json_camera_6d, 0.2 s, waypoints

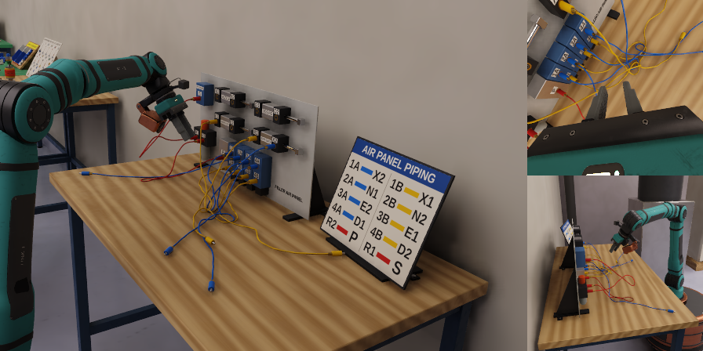R -227 -122 1583, 50 85 15, -24 31 -92, 29. Base. Camera 617, 5 -95 -32
{"arm": {"position": [-0.227, -0.122, 1.583], "rotation": [0.831, -0.423, -0.362, -0.244, 0.306, -0.920], "gripper": 0.029}, "base": [0.000, 0.000, 0.000]}

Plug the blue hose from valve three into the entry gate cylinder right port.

{"arm": {"position": [-0.227, -0.090, 1.536], "rotation": [0.751, -0.353, -0.558, -0.494, 0.259, -0.830], "gripper": 0.029}, "base": [0.000, 0.000, 0.000]}
